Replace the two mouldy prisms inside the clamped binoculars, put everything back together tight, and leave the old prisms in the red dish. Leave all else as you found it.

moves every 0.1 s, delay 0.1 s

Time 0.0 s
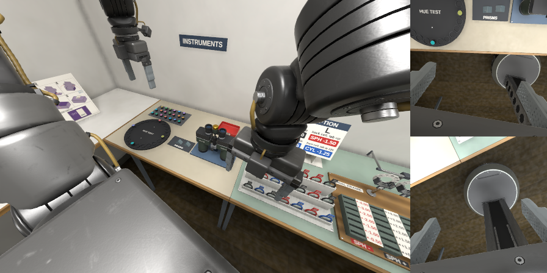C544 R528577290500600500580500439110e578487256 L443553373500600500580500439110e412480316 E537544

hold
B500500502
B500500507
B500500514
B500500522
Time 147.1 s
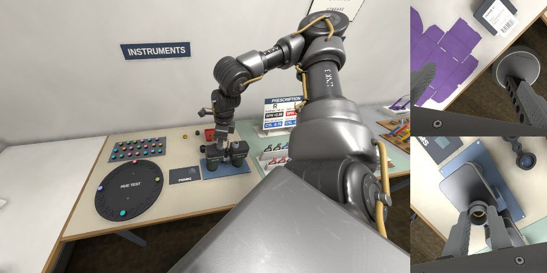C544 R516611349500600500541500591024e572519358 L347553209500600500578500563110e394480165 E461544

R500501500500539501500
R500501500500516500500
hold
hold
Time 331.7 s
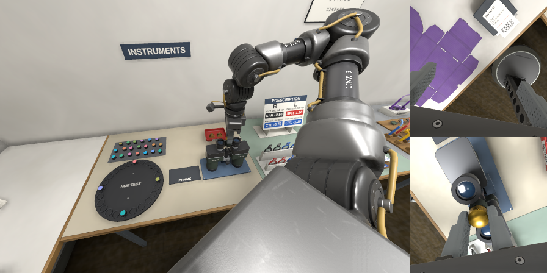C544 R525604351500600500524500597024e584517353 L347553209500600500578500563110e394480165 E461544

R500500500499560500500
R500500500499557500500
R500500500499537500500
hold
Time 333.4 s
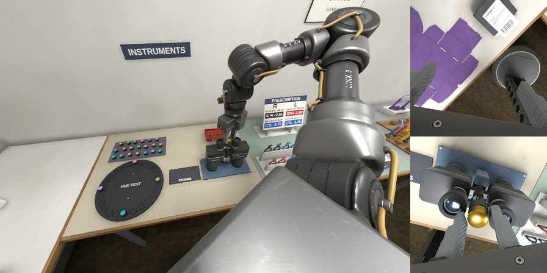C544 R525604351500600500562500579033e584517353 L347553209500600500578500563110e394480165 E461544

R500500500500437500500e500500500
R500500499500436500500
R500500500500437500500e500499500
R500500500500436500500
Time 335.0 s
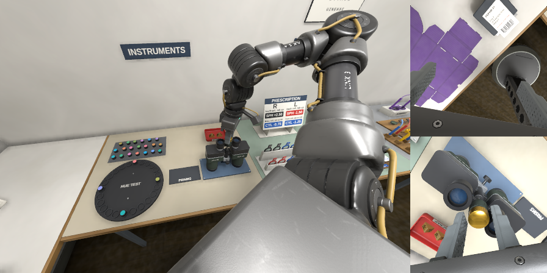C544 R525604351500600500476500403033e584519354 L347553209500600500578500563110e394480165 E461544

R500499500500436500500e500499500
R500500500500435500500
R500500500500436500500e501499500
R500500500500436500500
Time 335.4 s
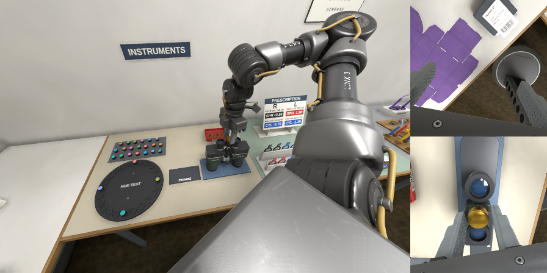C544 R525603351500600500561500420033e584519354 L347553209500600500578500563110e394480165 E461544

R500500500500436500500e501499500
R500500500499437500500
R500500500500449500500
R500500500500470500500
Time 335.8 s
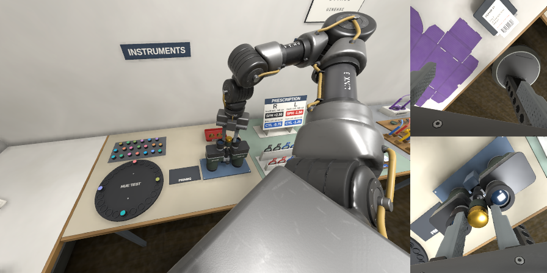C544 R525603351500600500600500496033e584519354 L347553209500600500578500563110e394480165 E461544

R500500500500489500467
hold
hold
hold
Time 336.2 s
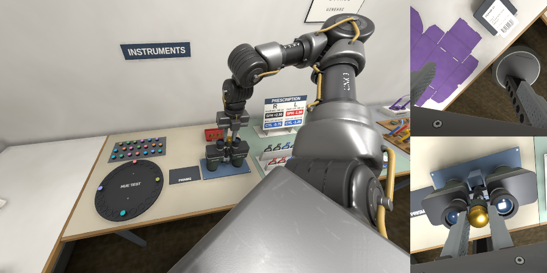C544 R525604351500600500599500513025e584520354 L347553209500600500578500563110e394480165 E461544

R501500500500513500500e500497498
R501500500500535500500
R501501500500553500500
R500501500500559500500e500499500
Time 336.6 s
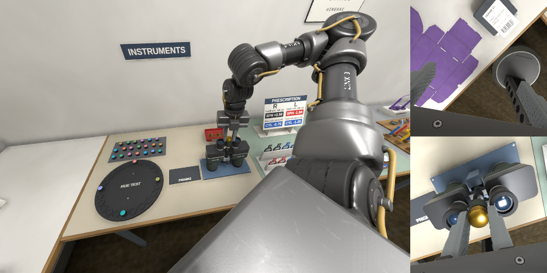C544 R525603351500600500599500483025e584519354 L347553209500600500578500563110e394480165 E461544

R500501500500559500500
R500501500500559500500
R501501500500559500500e500498499
R501501500500560500500
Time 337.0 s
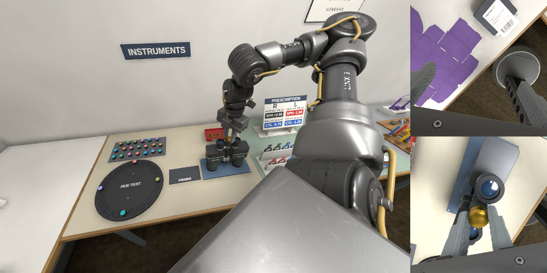C544 R525603351500600500554500416025e584519354 L347553209500600500578500563110e394480165 E461544

R501501500500560500500
R501501500500560500500e499498499
R501501500500560500500
R501501500499559500500
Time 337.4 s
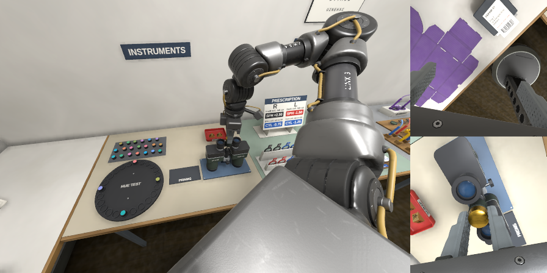C544 R525604351500600500474500403025e584518353 L347553209500600500578500563110e394480165 E461544

R501501500499560500500
R501501500499559500500e499499499
R501501500500560499500
R501501500500559499500
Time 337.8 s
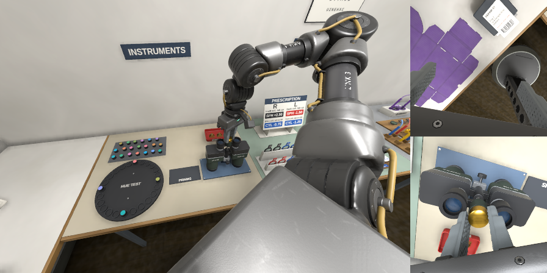C544 R525604351500600500411500454025e584518353 L347553209500600500578500563110e394480165 E461544

R501501500500560500500e499498499
R501501500500559500500
R501501500499559500500
R501501500499560500500
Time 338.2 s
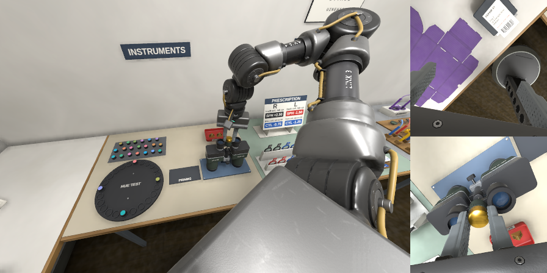C544 R525604351500600500406500535025e584518353 L347553209500600500578500563110e394480165 E461544

R501501500500560499500e498499501
R501501500500559499500
R501501500500559499500e498498500
R501501500499560500500
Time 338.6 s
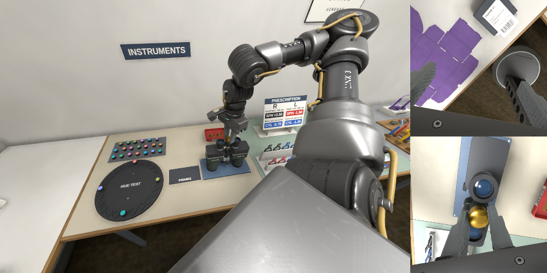C544 R525604351500600500463500593025e584518353 L347553209500600500578500563110e394480165 E461544

R501501500499560500500e499498499
R501501500499560500500
R501501500499560499500
R501501500499560499500e498498500
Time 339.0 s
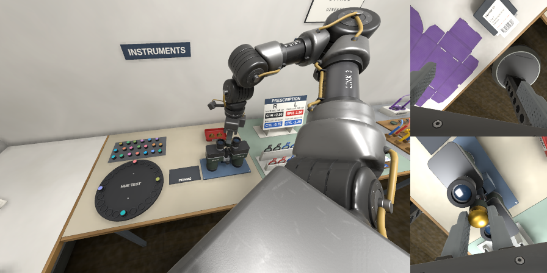C544 R525604351500600500544500590025e584518353 L347553209500600500578500563110e394480165 E461544

R501501500500547500500
R501501500500524500500
hold
hold
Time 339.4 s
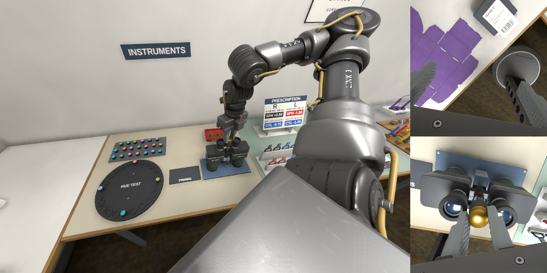C544 R525604351500600500583500555025e584517353 L347553209500600500578500563110e394480165 E461544

R501500500500500500510
R501500500500500500509
hold
hold
R500500500500496500500
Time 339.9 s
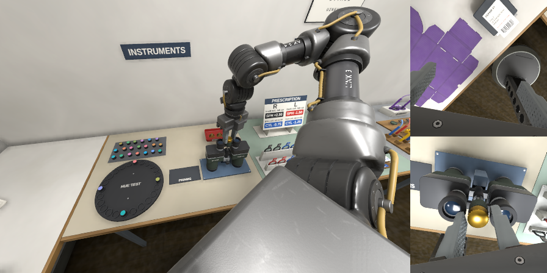C544 R525604351500600500584500555034e584517353 L347553209500600500578500563110e394480165 E461544

R499500500500475500500
R499500500500452500500e500500500
R500500500500439500500
R500500500500436500500
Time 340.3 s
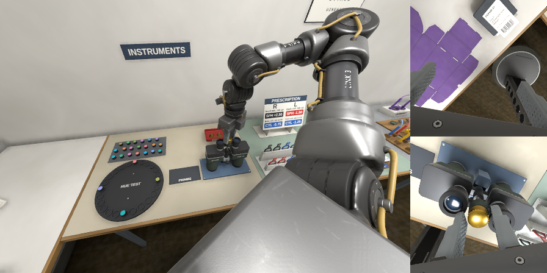C544 R525604351500600500553500585034e584517353 L347553209500600500578500563110e394480165 E461544

R500500499500436500500e500501501
R500500500500436500500
R500500500500436500500e500497499
R500500500500436500500
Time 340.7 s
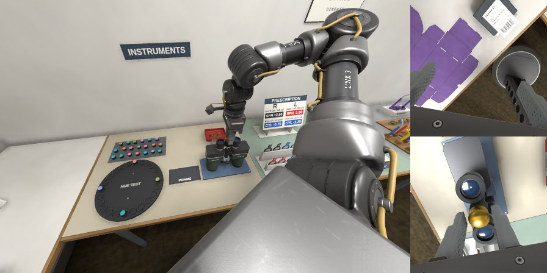C544 R525604351500600500467500594034e583518353 L347553209500600500578500563110e394480165 E461544

R500499500500436500500
R500499500500436500500e501501501
R500500500500435500500
R500500500500438500500e501500500
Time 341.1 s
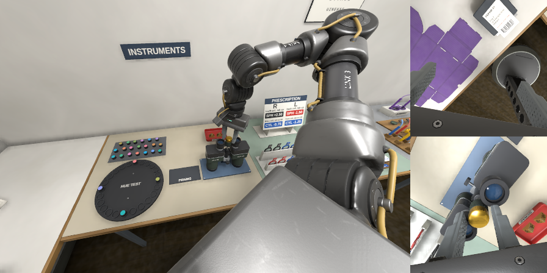C544 R525604351500600500406500533034e583518354 L347553209500600500578500563110e394480165 E461544

R500500500500450500500
R500499500500464500466
R501500500500480500500
hold
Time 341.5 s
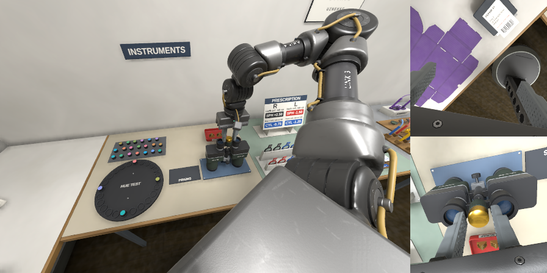C544 R525603351500600500404500470025e583518354 L347553209500600500578500563110e394480165 E461544

hold
R500500500500504500500
R500501500500522500500e500498500
R500501500500543500500
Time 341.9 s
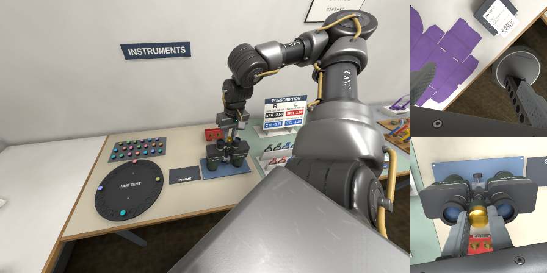C544 R525603351500600500404500471024e583518354 L347553209500600500578500563110e394480165 E461544

R500501500500555500500e501499500
R501501500500556500500
R501501500500556500500e501498499
R501501500500557500500
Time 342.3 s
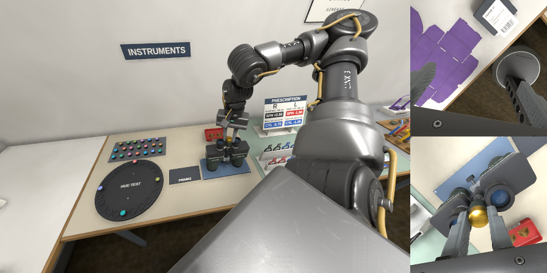C544 R525604351500600500410500543024e584518354 L347553209500600500578500563110e394480165 E461544

R501501500500557500500
R501501500500556500500e500499499
R501501500500557500500
R501501500500557500500
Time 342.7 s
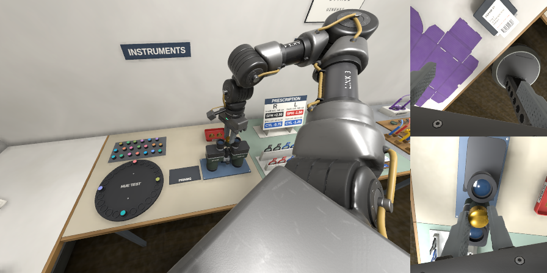C544 R525604351500600500467500595024e584517353 L347553209500600500578500563110e394480165 E461544

R500501500500557500500e499499500
R500501500500558500500
R500501500500558500500
R500500500499554500500e500499499
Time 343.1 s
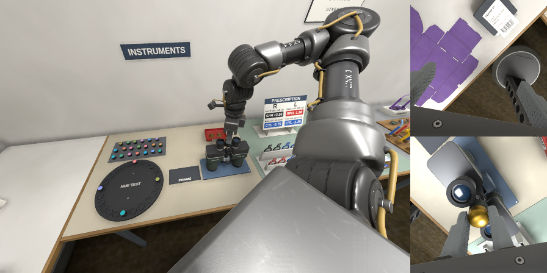C544 R525604351500600500543500590025e583517353 L347553209500600500578500563110e394480165 E461544

R500500500499537500500
hold
hold
hold
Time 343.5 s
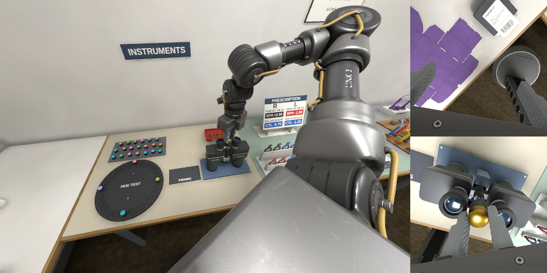C544 R525604351500600500576500565025e583517353 L347553209500600500578500563110e394480165 E461544

R500500500500501500512
hold
hold
hold
hold
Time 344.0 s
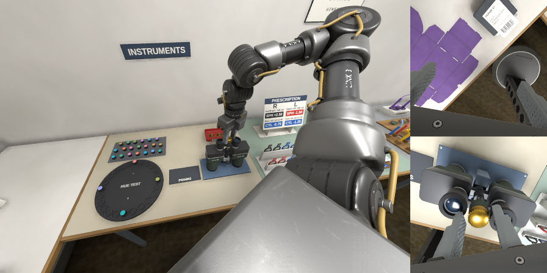C544 R525604351500600500576500565037e583517353 L347553209500600500578500563110e394480165 E461544

hold
R500491500
R501481499500499500523
R501468494500493500500
R502461487500486500500
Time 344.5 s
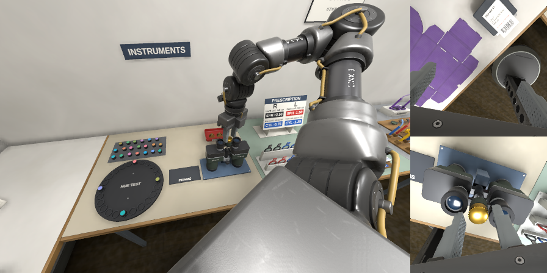C544 R525599350500600500576500566037e585514350 L347553209500600500578500563110e394480165 E461544

R503462482500483500500
R504468479500483500500
R503478482500484500500e505485487
R503486488500486499500
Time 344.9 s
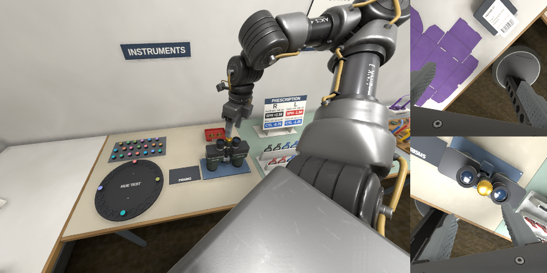C544 R526585343499600500559500581060e588507345 L347553209500600500578500563110e394480165 E461544

R501493494500491499500
hold
hold
hold
